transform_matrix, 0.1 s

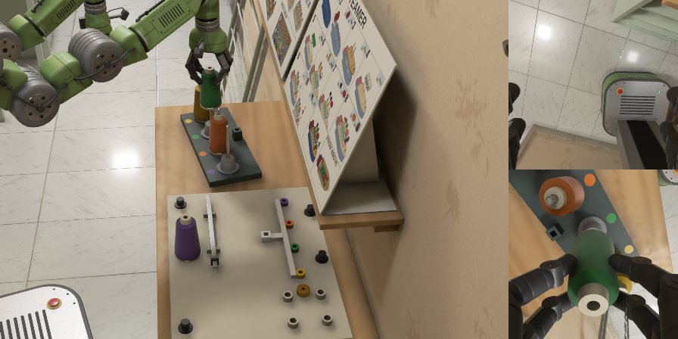R 640 -19 202, 4 8 -100, -82 58 1, 27, tips 19 -21 146, 18 21 147, -18 20 146, -18 -21 146. L 427 310 127, 0 0 -100, 0 -100 0, 126, tips 18 74 147, 18 -74 147, -18 -74 147, -18 74 147. Base. Camera 123 -1537 1144, 31 73 -61, 92 -38 1
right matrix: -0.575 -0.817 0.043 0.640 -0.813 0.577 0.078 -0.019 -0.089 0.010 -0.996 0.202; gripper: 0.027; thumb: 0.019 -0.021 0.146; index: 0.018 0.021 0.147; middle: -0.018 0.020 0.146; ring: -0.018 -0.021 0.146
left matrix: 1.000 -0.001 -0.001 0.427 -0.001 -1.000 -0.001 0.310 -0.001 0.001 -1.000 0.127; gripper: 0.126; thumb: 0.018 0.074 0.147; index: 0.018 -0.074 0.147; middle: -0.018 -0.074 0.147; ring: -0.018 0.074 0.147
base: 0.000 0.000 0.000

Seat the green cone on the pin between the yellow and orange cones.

right matrix: -0.575 -0.817 0.045 0.641 -0.813 0.576 0.078 -0.018 -0.090 0.008 -0.996 0.157; gripper: 0.012; thumb: 0.019 -0.012 0.143; index: 0.018 0.006 0.142; middle: -0.018 0.008 0.142; ring: -0.018 -0.007 0.142
left matrix: 1.000 -0.001 -0.001 0.427 -0.001 -1.000 0.000 0.310 -0.001 0.000 -1.000 0.127
